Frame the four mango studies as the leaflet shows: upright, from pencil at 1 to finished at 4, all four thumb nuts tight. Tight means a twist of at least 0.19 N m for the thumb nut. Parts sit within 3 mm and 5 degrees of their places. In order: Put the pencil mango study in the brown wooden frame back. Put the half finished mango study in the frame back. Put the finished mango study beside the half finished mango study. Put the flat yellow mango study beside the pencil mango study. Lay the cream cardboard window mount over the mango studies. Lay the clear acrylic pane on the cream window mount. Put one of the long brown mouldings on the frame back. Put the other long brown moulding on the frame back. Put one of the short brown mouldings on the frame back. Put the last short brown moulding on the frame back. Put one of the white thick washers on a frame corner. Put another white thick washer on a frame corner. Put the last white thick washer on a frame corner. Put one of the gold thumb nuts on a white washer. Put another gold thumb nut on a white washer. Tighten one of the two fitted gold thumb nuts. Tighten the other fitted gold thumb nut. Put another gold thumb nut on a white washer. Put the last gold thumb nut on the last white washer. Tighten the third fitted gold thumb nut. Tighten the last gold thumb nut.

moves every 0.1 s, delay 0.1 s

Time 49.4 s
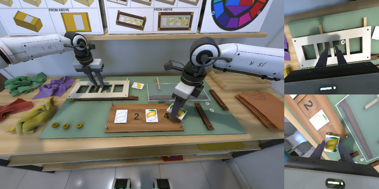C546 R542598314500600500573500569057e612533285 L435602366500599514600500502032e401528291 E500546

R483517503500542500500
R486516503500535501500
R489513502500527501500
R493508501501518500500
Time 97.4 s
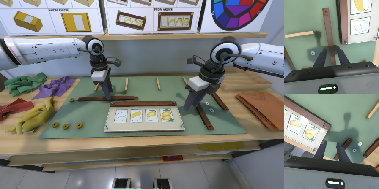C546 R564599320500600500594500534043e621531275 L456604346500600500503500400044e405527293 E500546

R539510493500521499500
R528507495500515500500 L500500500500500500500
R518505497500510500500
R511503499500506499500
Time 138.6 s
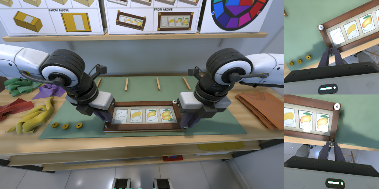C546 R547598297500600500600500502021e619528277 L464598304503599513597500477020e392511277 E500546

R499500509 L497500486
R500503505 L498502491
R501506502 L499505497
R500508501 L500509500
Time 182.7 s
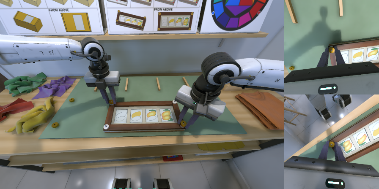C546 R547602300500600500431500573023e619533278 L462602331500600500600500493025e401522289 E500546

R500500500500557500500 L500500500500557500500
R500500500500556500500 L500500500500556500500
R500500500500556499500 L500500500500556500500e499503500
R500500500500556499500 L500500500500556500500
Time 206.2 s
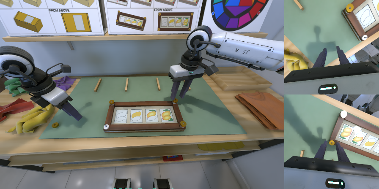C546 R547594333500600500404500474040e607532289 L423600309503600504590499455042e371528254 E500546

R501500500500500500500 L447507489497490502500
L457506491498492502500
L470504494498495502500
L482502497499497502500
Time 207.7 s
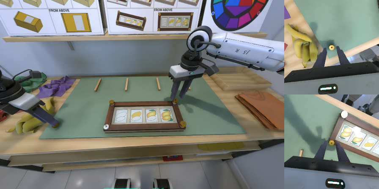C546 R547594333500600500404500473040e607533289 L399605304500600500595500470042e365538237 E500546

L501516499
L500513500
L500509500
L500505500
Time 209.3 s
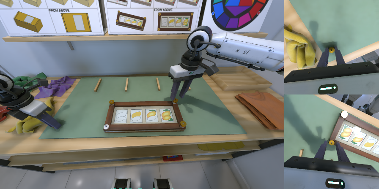C546 R547594333500600500404500473040e607533289 L399612304500600500595500470025e365539237 E500546

hold
L500500500500500500493
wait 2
L502496500500498500500
L506492499500494500500
L517489498500483500500
L529487497500471500500
L539487496500461500500
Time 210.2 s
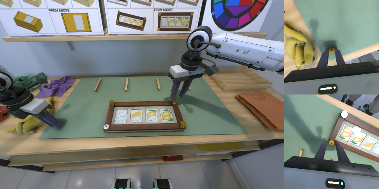C546 R547594333500600500404500473040e607533289 L403610303500600500598500482025e365538238 E500546

L545489495500455499500e507484524
L547489495500453499500e509479527
L546488496500453499500
L546489495500453499500
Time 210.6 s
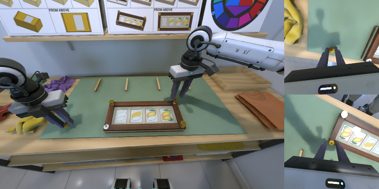C546 R547594333500600500404500473040e607532289 L421604301499600501590500544025e368531248 E500546

L546490495500453499500
L543490495500455499500
L540491496499459499500e522479529
L533493497499466499500e520481523
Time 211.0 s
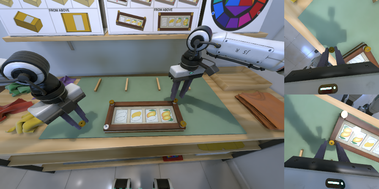C546 R547594333500600500404500473040e607532289 L440600299499600501541500591025e376523262 E500546

L525494498500474499500
L516496498500483499500
L509498498500490500500
L504499500500495500500
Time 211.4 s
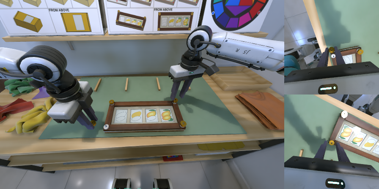C546 R547594333500600500404500473040e607532289 L452597298500600500503500600025e383517270 E500546

hold
hold
L500500500
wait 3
L505500500
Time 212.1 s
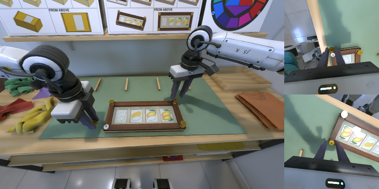C546 R547594333500600500404500473040e607532288 L453597298500600500498500600025e384516271 E500546

L511500500
L517500501
L521500501
L519500501
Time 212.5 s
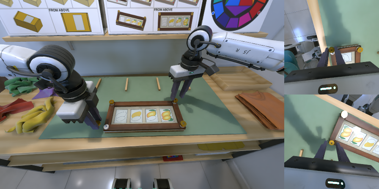C546 R547594333500600500404500473040e607532289 L457597298500600500498500600025e388515275 E500546

L514500501
L507501500
L502504500
L500507500
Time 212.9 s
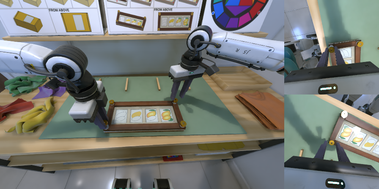C546 R547594333500600500404500473040e607532289 L463597298500600500498500600025e393513279 E500546

L500508500
L500508500
L500508500
L500505500
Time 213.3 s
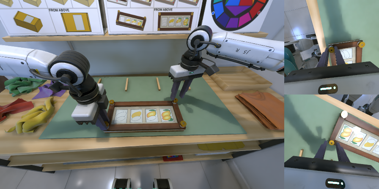C546 R547594333500600500404500473040e607532289 L463600298500600500498500600025e393515280 E500546

hold
hold
R500504501500497500500
R500508501500493500500
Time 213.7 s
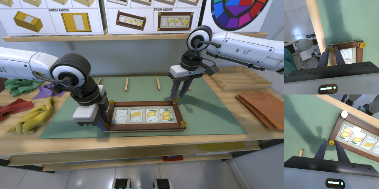C546 R547594333500600500404500473040e607532289 L463601298500600500498500600025e393515280 E500546

R500513501500493500500
R500515501500494500500
R500512500
R499508500500499500500
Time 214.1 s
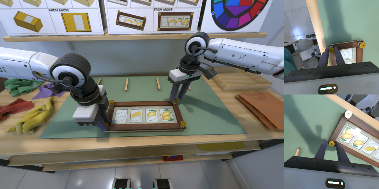C546 R547599333500600500407500464040e607535289 L463601298500600500498500600025e393515280 E500546

R500504500
hold
hold
R500500500500500500460
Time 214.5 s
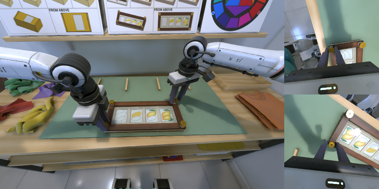C546 R546601333500600500407500463040e607536289 L463601298500600500498500600025e393515280 E500546

hold
hold
hold
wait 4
R500500500500522500500 L500501500500523499490e500500499
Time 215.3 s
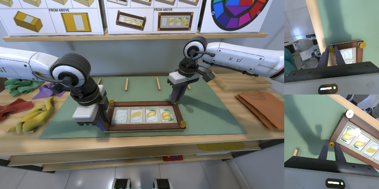C546 R546601333500600500407500463024e607536289 L463601298500600500498500600025e393515280 E500546

R500500500500543500500e499494500 L500501500500547499500
R500500500500551500500 L500501500500556500500
R500500500500552500500 L500501500500557500500
R500500500500553500500 L500501500500557500500
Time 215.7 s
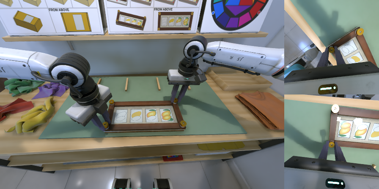C546 R546601333500600500401500513023e607534289 L463601298500600500550500586025e393516280 E500546

R500500500500553500500 L501501500500557500500e499505502
R500500500500552500500 L501501501500557499500
R500500500500552500500 L501501501500557499500
R500500500500553500500 L501501501500557500500e499506502
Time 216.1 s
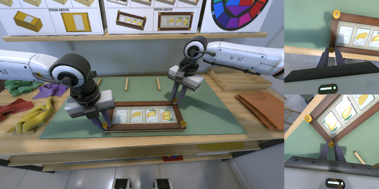C546 R546601333500600500439500579023e607534289 L463601298500600500598500519025e392519281 E500546

R500500500500553499500 L501501501500557499500
R500500500500552499500 L501501501500557499500e499504500
R500500500500552500500 L501501501500557499500
R500500500500552500500e499494500 L501501500500557499500
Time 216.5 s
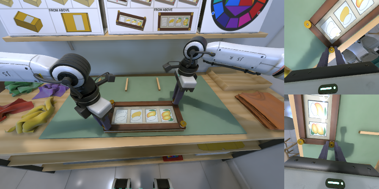C546 R546601333500600500513500599023e607533289 L463601298500600500579500439025e391522281 E500546

R500500500500552500500 L501501500500557499500
R500500500500553500500 L501501500500558499500
R500500500500553500500 L501501500500557500500e500504501
R500500500500552500500 L502501500500557500500
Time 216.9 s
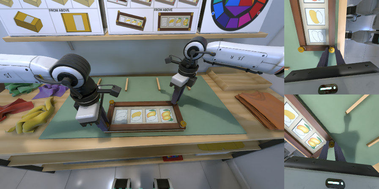C546 R546602333500600500580500560023e607532289 L463601298500600500506500400025e391524282 E500546

R500500500500552500500 L502501500500557499500
R500500500500552499500 L501500500500557499500e500504500
R500500500500553499500 L501500500500557500500
R500500500500553500500 L501500500500557500500
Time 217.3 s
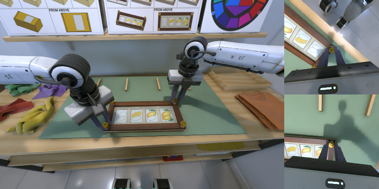C546 R546602333500600500599500487023e607531288 L463601298500600500429500429025e390526282 E500546

R500499500500552500500e500494499 L501500500500557500500
R500499500500552499500 L501500500500557500500
R500499500500552499500 L501500500500557500500e501502501
R500499500500553500500 L501500500500557500500
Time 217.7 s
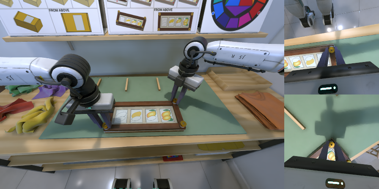C546 R546602333500600500560500420023e607530288 L463602298500600500400500507025e390528282 E500546

R500499500500553500500 L501500500500557500500
R500499500500552500500 L501500500500557500500e501503501
R500499500500548500500 L501500500500553500500
R500499500500531500500 L500500500500533500500
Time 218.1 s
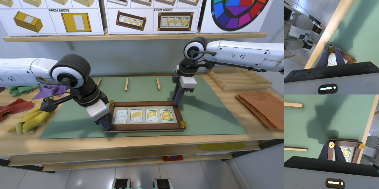C546 R546602333500600500486500401023e607529288 L463602298500600500440500580025e390530282 E500546

hold
L500500500500502500500
hold
hold
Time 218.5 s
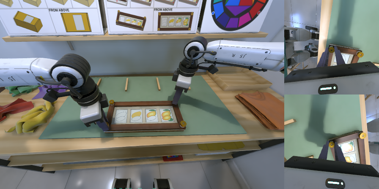C546 R546602333500600500460500408023e607528288 L463601298500600500465500594025e390530282 E500546

hold
hold
hold
R500498500
hold
hold
R500498500500500500514 L500500500500500500514
R500498500500500500513 L500500500500500500511
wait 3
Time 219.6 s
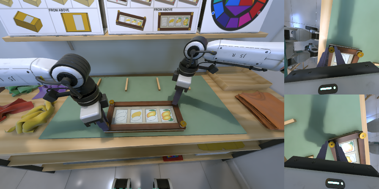C546 R546601333500600500460500408037e607528288 L463601298500600500465500594025e390530282 E500546

R500501500
R500501500500488500500 L500500500500487500500
R500501500500466500500e498498501 L500500500500465500500
R500500500500450500500 L500500500500450500500
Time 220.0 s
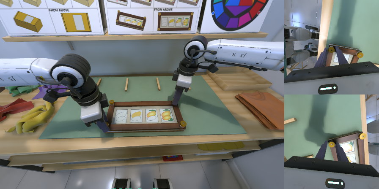C546 R546601333500600500466500406036e607528288 L463601298500600500459500591036e390530282 E500546

R500500500500445500500 L500500500500446500500e502495500
R500500500500445500500 L500500500500445500500
R500500500500445500500 L500500500500445500500e500494499
R500500500500445500500 L500500500500445500500
